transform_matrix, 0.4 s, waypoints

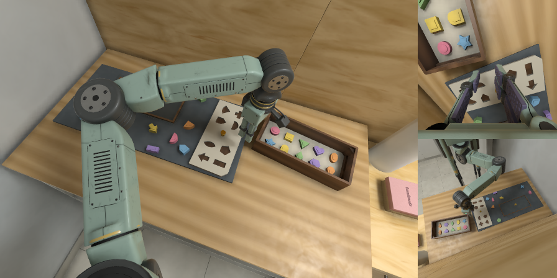R 709 -112 94, 1 -1 -100, -92 40 -1, 31. Base. Camera 321 -78 660, 48 12 -87, 33 -94 5
matrix: -0.403 -0.915 0.006 0.709 -0.915 0.403 -0.008 -0.112 0.005 -0.008 -1.000 0.094; gripper: 0.031
base: 0.000 0.000 0.000

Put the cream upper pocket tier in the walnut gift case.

matrix: -0.174 -0.985 0.004 0.710 -0.985 0.174 -0.001 -0.033 0.001 -0.004 -1.000 0.071
